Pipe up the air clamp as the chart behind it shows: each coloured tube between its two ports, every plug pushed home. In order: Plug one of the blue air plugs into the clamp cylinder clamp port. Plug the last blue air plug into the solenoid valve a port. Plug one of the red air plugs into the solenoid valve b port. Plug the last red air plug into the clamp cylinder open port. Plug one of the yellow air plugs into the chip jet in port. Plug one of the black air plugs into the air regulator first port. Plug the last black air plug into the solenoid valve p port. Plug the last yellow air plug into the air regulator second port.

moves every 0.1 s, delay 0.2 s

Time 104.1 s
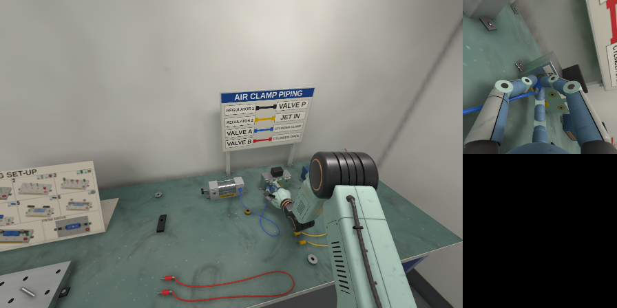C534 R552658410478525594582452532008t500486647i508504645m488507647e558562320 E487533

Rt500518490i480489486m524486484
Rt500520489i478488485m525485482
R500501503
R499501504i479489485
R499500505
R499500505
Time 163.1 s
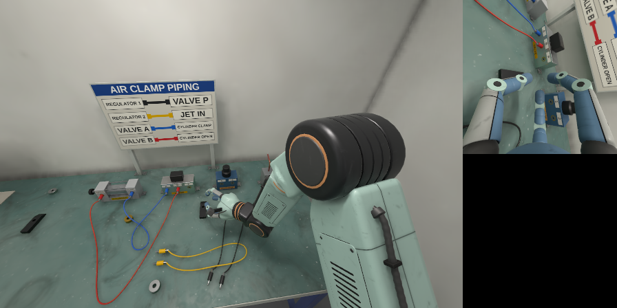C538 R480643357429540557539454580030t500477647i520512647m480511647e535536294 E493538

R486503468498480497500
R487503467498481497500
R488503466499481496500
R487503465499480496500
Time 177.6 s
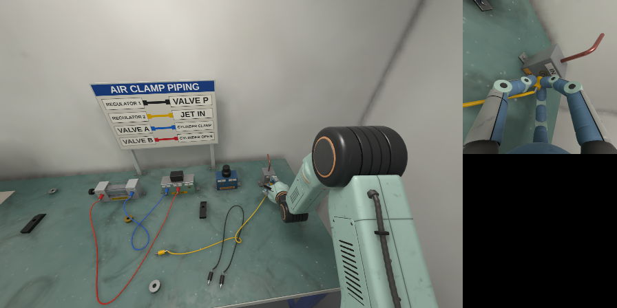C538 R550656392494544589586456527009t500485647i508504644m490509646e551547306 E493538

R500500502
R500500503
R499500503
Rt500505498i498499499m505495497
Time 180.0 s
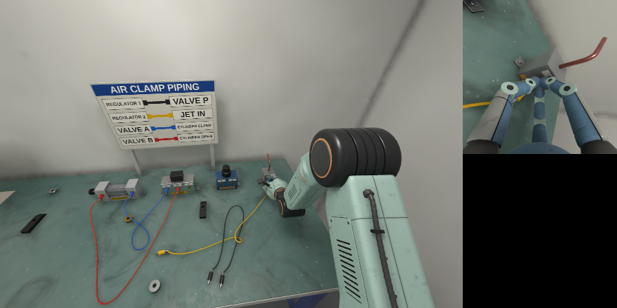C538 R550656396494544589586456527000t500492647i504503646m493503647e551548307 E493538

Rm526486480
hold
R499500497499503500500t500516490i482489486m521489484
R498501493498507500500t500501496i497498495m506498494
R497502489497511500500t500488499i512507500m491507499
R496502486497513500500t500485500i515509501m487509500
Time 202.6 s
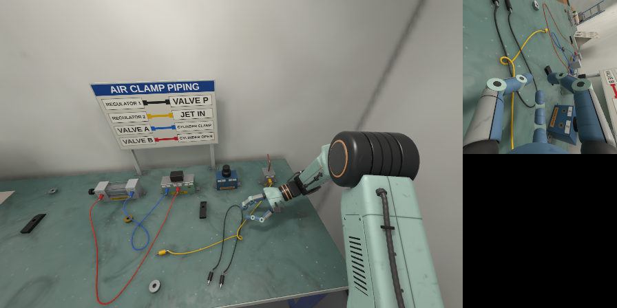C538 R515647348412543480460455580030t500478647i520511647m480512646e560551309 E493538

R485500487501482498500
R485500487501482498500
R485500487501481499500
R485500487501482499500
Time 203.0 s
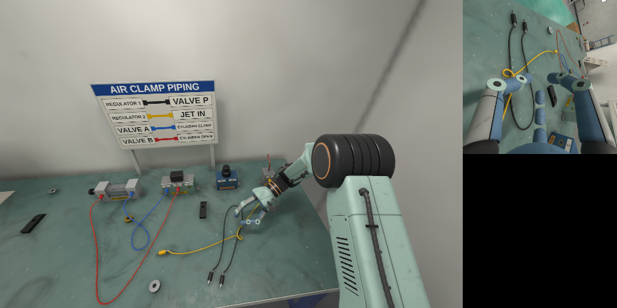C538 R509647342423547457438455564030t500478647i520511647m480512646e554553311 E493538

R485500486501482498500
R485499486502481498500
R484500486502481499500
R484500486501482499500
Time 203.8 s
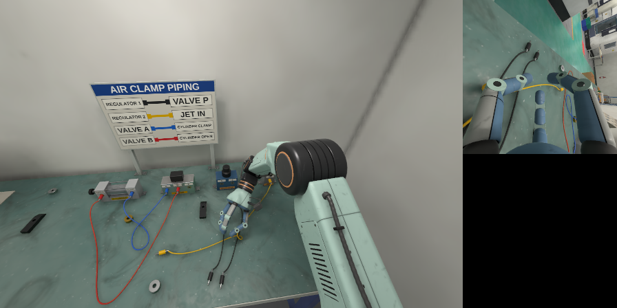C538 R497647329459552425412457519030t500478647i520511647m480512646e536558312 E493538

R486522471502487500500
R490521475501492500500
R495515485500497500500
R498508493
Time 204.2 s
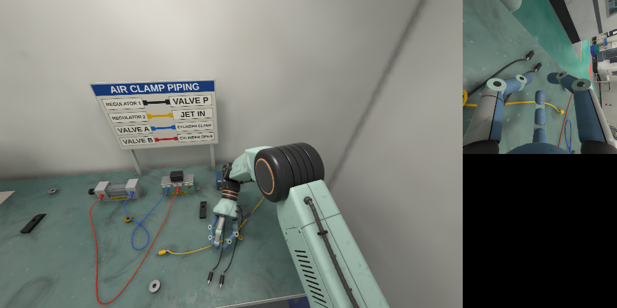C538 R491653318479554419409458495030t500478647i520511647m480512646e526559311 E493538

R500503497
R500501499
hold
hold
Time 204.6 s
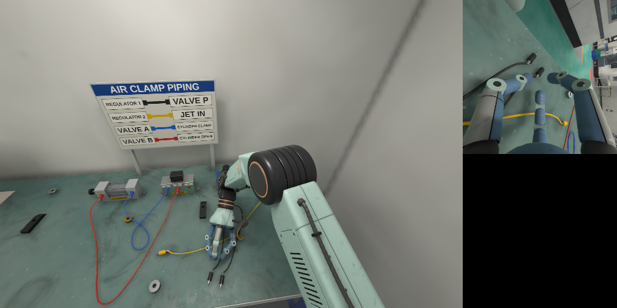C538 R489658314481554418410458493030t500478647i520511647m480512646e524560310 E493538

R500500500
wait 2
R496500492502498499500t500502499i497498499m503498499
R493501484505496499500t500506498i493496497m507496497
R491501479506495499500t500502499i498499499m502499499
R491503477506495499500t500499501i501501501m499501501
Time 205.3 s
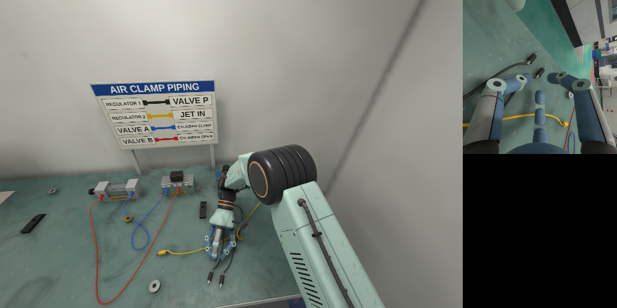C538 R489658313482555419410458492029t500478646i519511647m480511646e523559309 E493538

R493506482504496499500i503502502
R495509489503498499500
R497511494501499500500
R499510497
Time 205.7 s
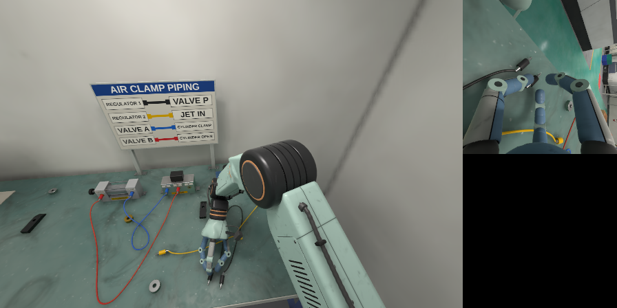C538 R485660304488562422410461482025t500479646i518510646m482511646e520554305 E493538

R500508499
R500505500
hold
Rt500498501
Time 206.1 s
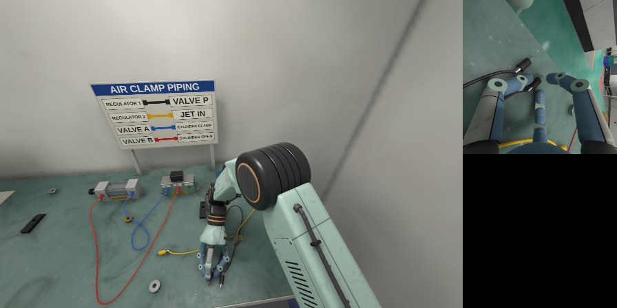C538 R485664302489563423410461481026t500479646i518511647m482511646e518556305 E493538

hold
Rt500497501
Rt500503501i495497500m504497500
hold
Rt500504501
Rt500504500i496498500m504497500
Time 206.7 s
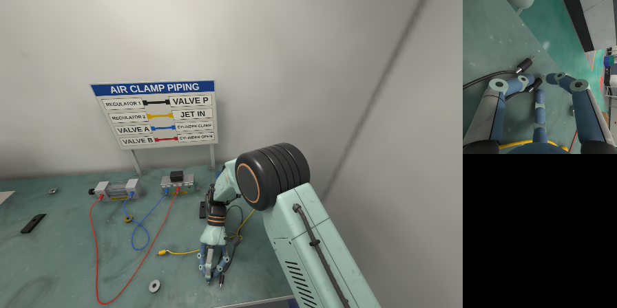C538 R485664302489563423410461481022t500482646i516509647m483510647e518556305 E493538

R500501500t500502499i497498499m502499499
Rt500504498i494496497m506496497
R500501500t500502498i496498497m504497497
R500501500t500503499m504497498
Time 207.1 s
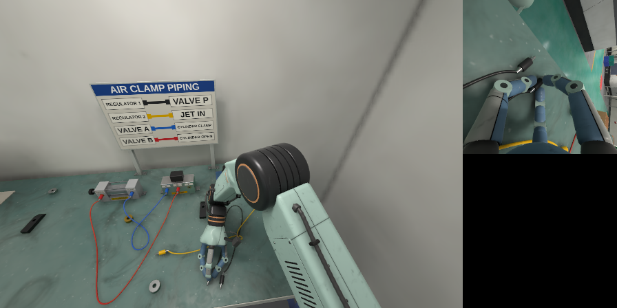C538 R485664302489563423410461481013t500486646i512507646m486509647e518556305 E493538

R500501500i499500500
R500501500t500502500m503496499
hold
Rt500502499i499499499m504494497
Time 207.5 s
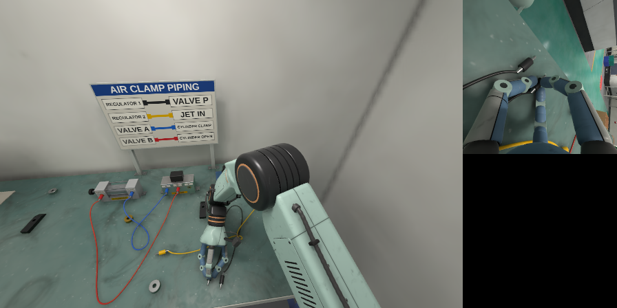C538 R485665302489563423410461481010t500487646i508505644m487509646e518556305 E493538

Rt500503499i498498499m505494497
Ri497498498m506493496
Rt500504498m506493496
R500498500i498499499
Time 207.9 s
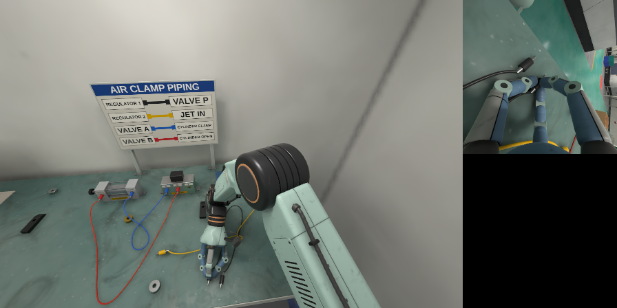C538 R485665302489563423410461481008t500487646i507504644m488509646e518557305 E493538

R500495500
R500492500m505494497
R500490500t500502499i502502501m502495498
R500487500i503502502
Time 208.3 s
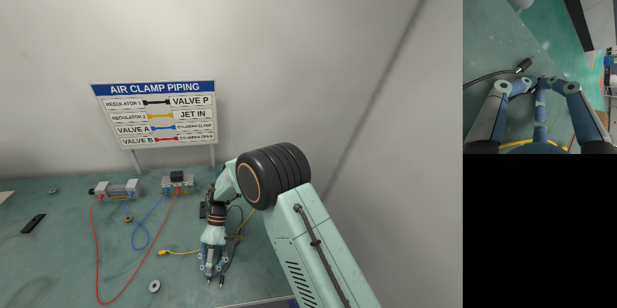C538 R485663302489563423410461481007t500487646i505503643m488508646e518556305 E493538

R500485500
R500486499
R500489500
R500493500
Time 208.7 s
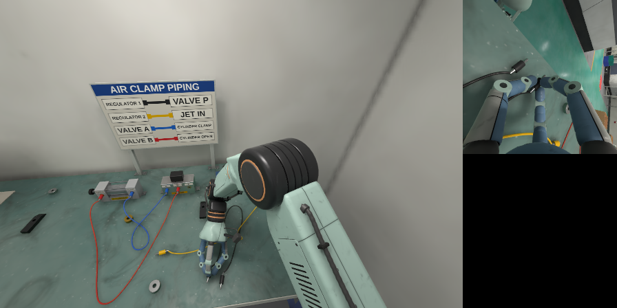C538 R485658302489563423410461481010t500486646i508505645m487508646e519552303 E493538

hold
hold
hold
R499488503
R497475506500502500500
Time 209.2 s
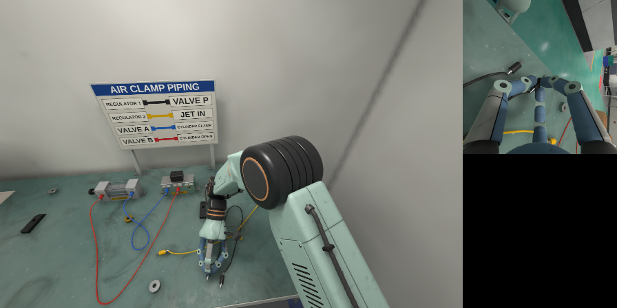C538 R485655302489563423410461481010t500486646i508505645m487508646e520550302 E493538

R496465509500505501500
R496460513499508501500
R496467516499512502500
R495480516499516503500
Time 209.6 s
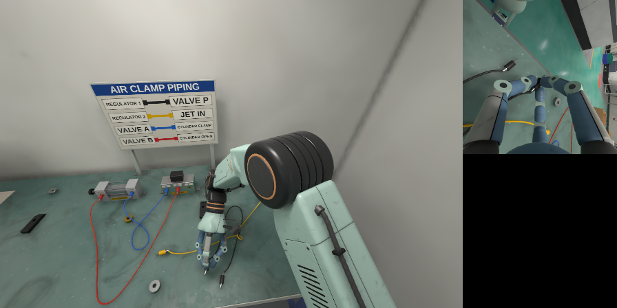C538 R483646305486563424410460484010t500486646i508505645m487508646e522545299 E493538

R495491516499518504500
R495498515499519504500
R495501515499519504500
R495502515500519504500
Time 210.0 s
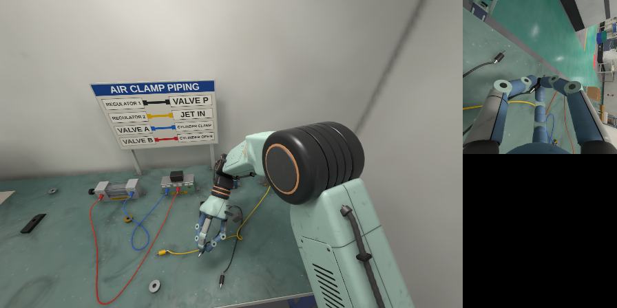C538 R481636312467561428410457505010t500486646i508505645m487508646e529541297 E493538

R495502515500519504500
R496501514500518504500
R496501515501519504500
R495501515502519503500
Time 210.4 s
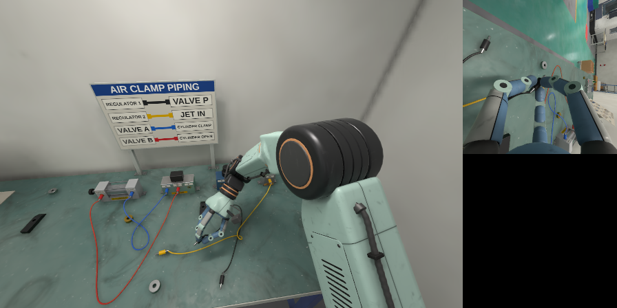C538 R478636319444558441418452530010t500486646i508505645m487508646e533539297 E493538

R495501514502519503500
R495501514502519504500
R495501514502519504500
R495502514502519503500
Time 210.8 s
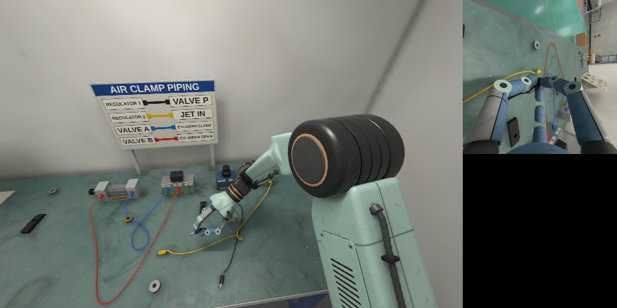C538 R475637326427556460432447551010t500486646i508505645m487508646e537537295 E493538

R495502515502520503500
R496501516502520503500
R498501516503519503500
R499501516503518502500i499499499m503495498
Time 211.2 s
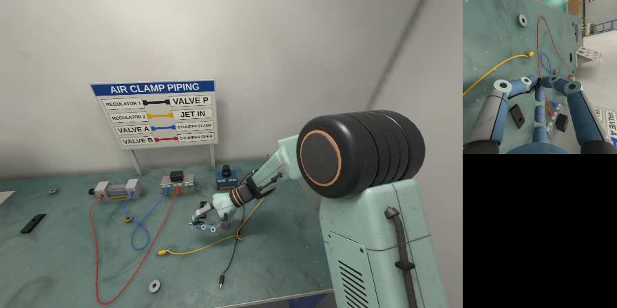C538 R473637333416552485452442566010t500486646i508505645m487508646e539534293 E493538

R500501516503519502500i500500499m502496498
R501501517504519502500
R502501518504519502500
R503501518503519501500
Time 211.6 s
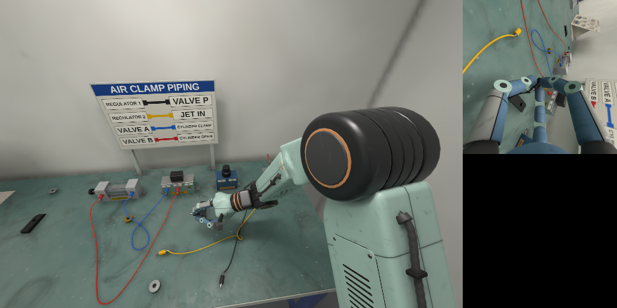C538 R472638341414549512474438574010t500486646i508504644m487507646e539532290 E493538

R504501519503520501500
R505501520504520501500i499500500m504496498
R506501520504519501500i500500501
R506501520504519501500
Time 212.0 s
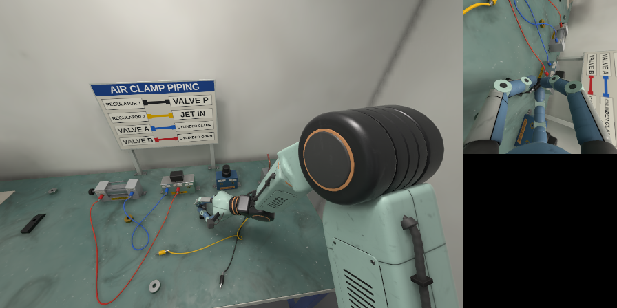C538 R474638350420546538497434575010t500486646i508505644m486507646e537532289 E493538

R505501520504519500500t500504499i499499500m505495498
R505501520504520499500i498498498m506495497
R505501520504520499500t500505498i497498498m507494496
R505501520504519500500t500506497i497498498m507494496
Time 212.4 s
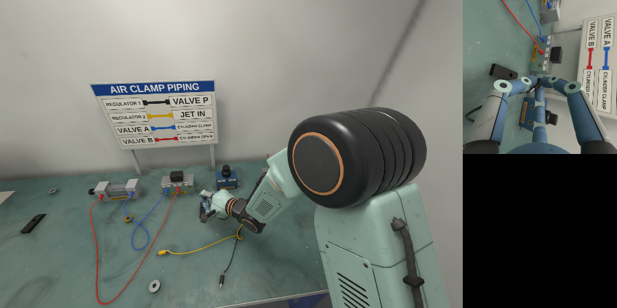C538 R477639359434543562518429569010t500486646i508505645m486507646e533532289 E493538

R504501521504519499500
R504501521504520499500
R504501521504520499500
R505501522504520498500
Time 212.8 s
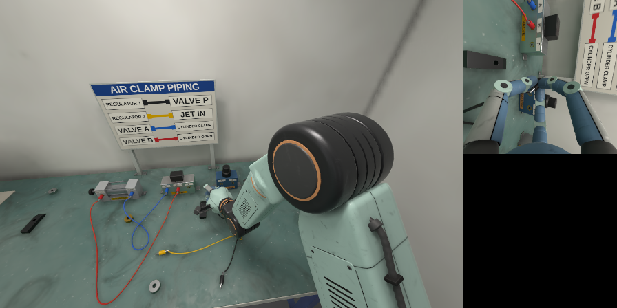C538 R480639368455540580535426557007t500487646i505503643m487508646e527535289 E493538

R504501523503519498500
R503502523503518498500
R502504528503517498500
R500506532502515498500
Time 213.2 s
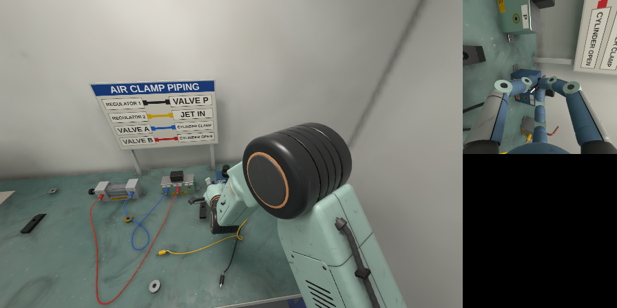C538 R483640378481536591548422541007t500487646i505503643m487508646e520540291 E493538

R499507530501510499500
R498505523501504499500
R498502512
R499500504t500503499i501501501m504494498
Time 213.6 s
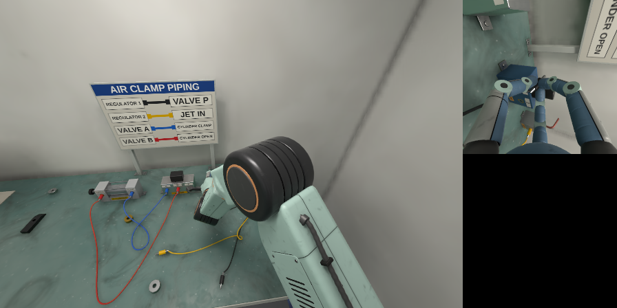C538 R484642391502534594552420528007t500487646i505503643m487508646e513548296 E493538

R500500500
Rt500502499i503502502m502495498
Rm502496498
R500501500t500502499
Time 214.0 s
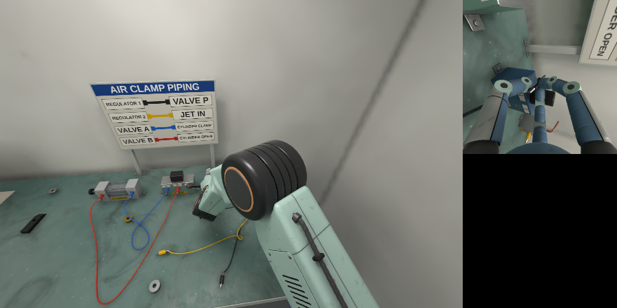C538 R483643394502533594552419527008t500486646i505503643m487508647e513550298 E493538

R501506501
R501510501
R501509501
R500505500
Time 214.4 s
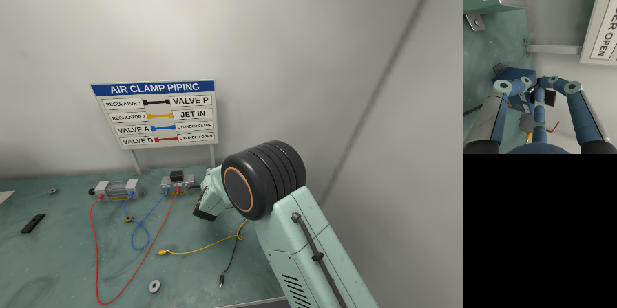C538 R483644394502533594552419527010t500485647i508504644m486507646e512551298 E493538

R500505500i501501500
R500506500m501495499
R500506500
R500505500i500501501
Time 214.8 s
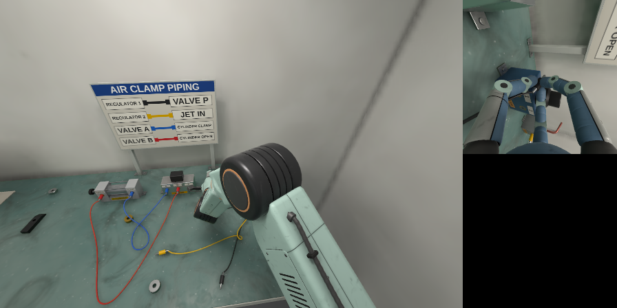C538 R484646395502533594552419527009t500486646i508505644m488510646e512553299 E493538

R500504500i499500500
Ri499499500m502497499
hold
hold
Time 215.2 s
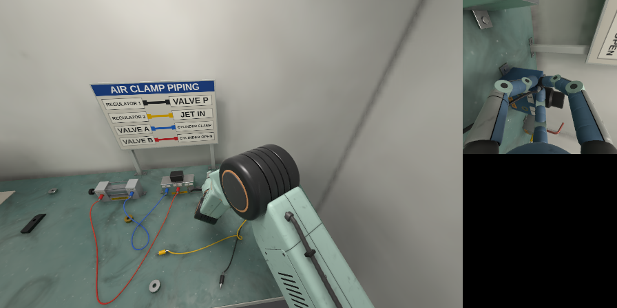C538 R484648395502533594552419527012t500487646i510507646m487509647e511554300 E493538

Rt500503499i495496498m506494497
R500501500t500504498i493495497m507494496
R500495498499500501500i493495496
R501489493499500503500m507494496
R507491482500500507500i495498498m506496497
R512497472500500511500t500503499i497499499m505497498
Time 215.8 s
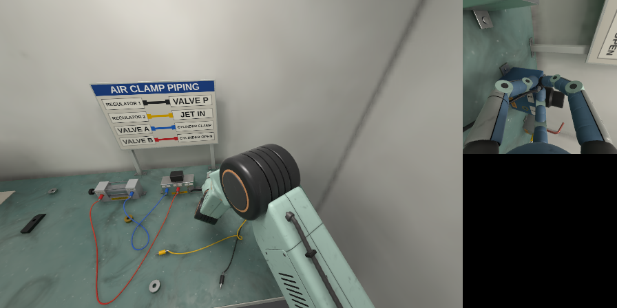C538 R484647394502533594553419527010t500488646i510506646m488508646e512553299 E493538

R513501469500500513500
R514503468500500514500i495498497m505497497
R513506469500500514500t500504498m506496496
R511510472500500513500t500505498i494497497m507496496
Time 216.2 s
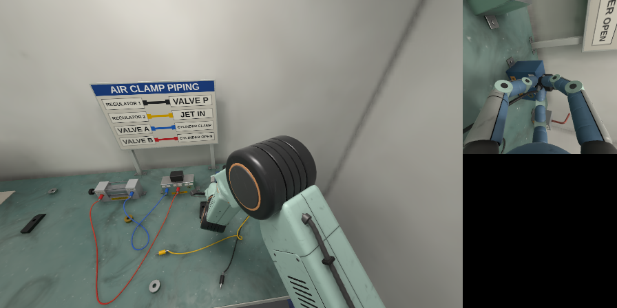C538 R488645384497533594564428527010t500487646i510506646m487508647e515546296 E493538

R508516477500500513500t500505497
R506521483500500512500t500504498i495498498m506497497
R504520489500500509500t500503498i496499498m504498498
R502516493500500507500
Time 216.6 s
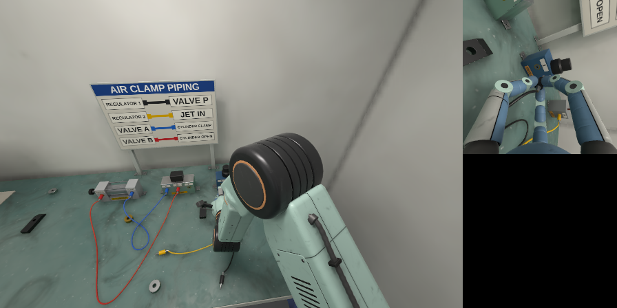C538 R492649371490532594577443528010t500488646i510506646m488508646e515546296 E493538

R500510496t500503499
R500505498500500501500
hold
hold
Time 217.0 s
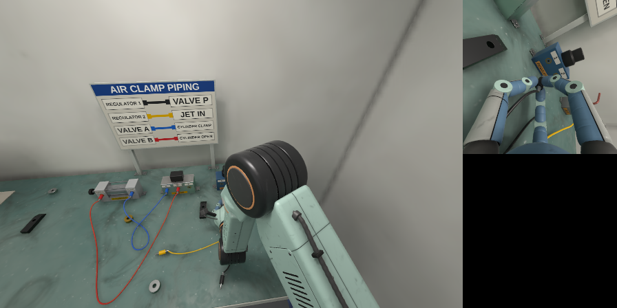C538 R493656367487531594583452528010t500488645i510506646m487509646e513552299 E493538

hold
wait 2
R499500510501500500500
R497500521502499501500
R496500526
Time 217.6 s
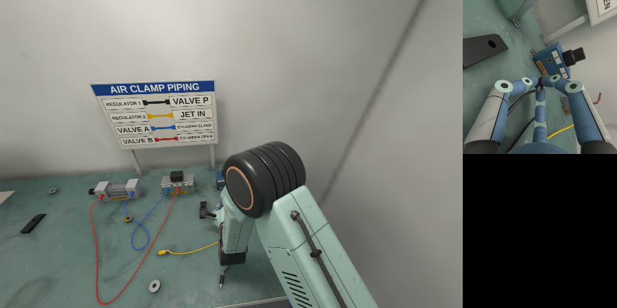C538 R493657368486530594583452527010t500488646i510506646m487509646e513552299 E493538

R497501525502499500500
R497500523502499500500
R497500520501499500500
R498500513
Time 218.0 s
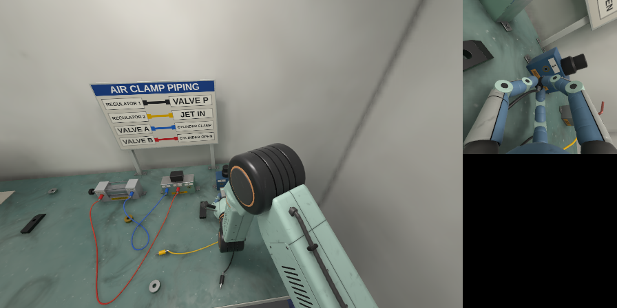C538 R492657378485527595583451527010t500488646i510506646m487509646e515555303 E493538

R500501507
R501501504
R501501503i496497498m505496498
R500500503
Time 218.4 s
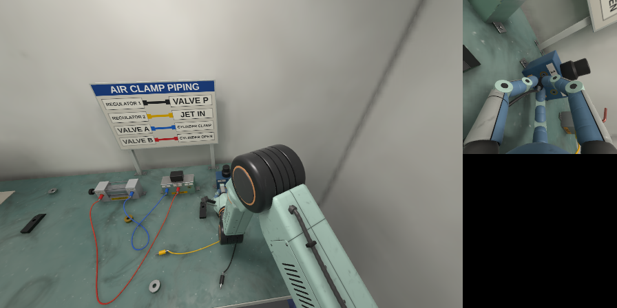C538 R491657384484527595583451527010t500488646i510506646m487509646e516557305 E493538

R500500503
R500500502
R499500502
R499500503
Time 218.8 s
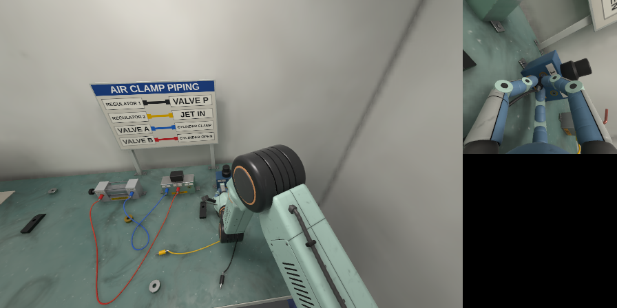C538 R491657385484527595583451527010t500487646i510506646m487508646e516557305 E493538

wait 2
Rt500506497i492496496m509494495
R500500502t500512494i485492491m516490490
Rt500517490i479488485m523486484
R500500502i479488485
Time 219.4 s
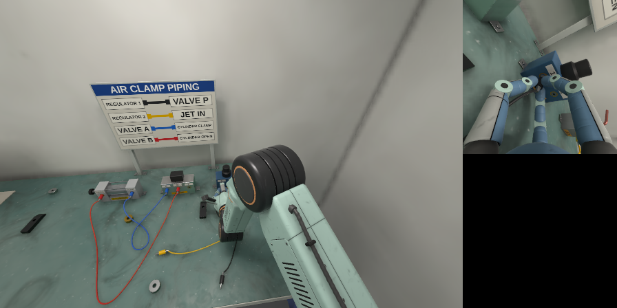C538 R491657386484527595583451527010t500487646i510505645m488508646e516557305 E493538

R499500503
R499500504
R499500505
R499500506
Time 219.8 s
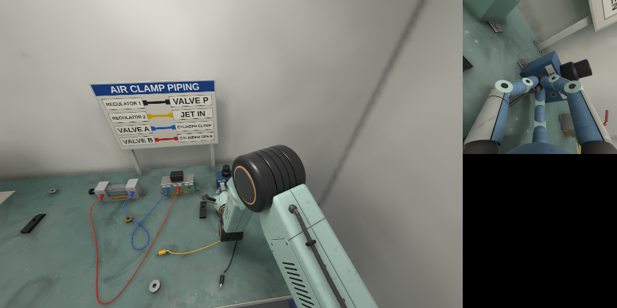C538 R491657386484527595583451527007t500488645i509504645m488507646e517558305 E493538

R499501506
R499500507
R499500508
R499501508
